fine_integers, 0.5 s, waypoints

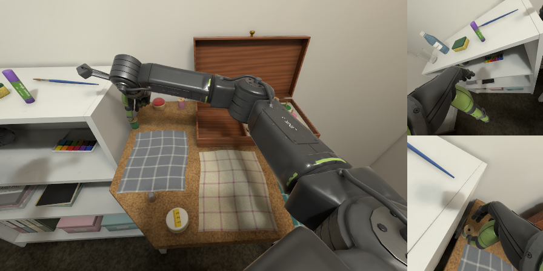R 648 -92 67, 12 21 -97, 88 -47 0, 41, tips 15 19 124, 24 75 126, 6 75 125, -10 40 66, -21 39 59. L 499 251 185, 0 0 -100, -100 0 0, 96, tips 15 12 123, 21 -106 124, 4 -106 125, -13 -107 122, -28 -104 102. Base. Head -31 43. Camera 93 -42 428, 62 -38 -68, -52 -85 0
64755,-9243,6692,-25722,-15443,-3199,4104,1504,1896,12440,2353,7491,12551,613,7509,12545,-975,4027,6622,-2149,3931,5935,49916,25140,18497,22197,-22194,-6,9600,1508,1200,12308,2108,-10565,12424,400,-10618,12530,-1251,-10690,12154,-2812,-10438,10221,0,0,0,-5472,7525

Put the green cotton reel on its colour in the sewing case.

64574,-8702,3636,-25679,-15418,-3291,4117,1512,1879,12441,2350,7515,12548,610,7514,12542,-982,4011,6594,-2129,3933,5940,49920,25136,18497,22208,-22207,-19,9600,1508,1200,12309,2108,-10565,12424,400,-10618,12530,-1252,-10690,12154,-2812,-10438,10221,-7,-19,2,-5465,7527
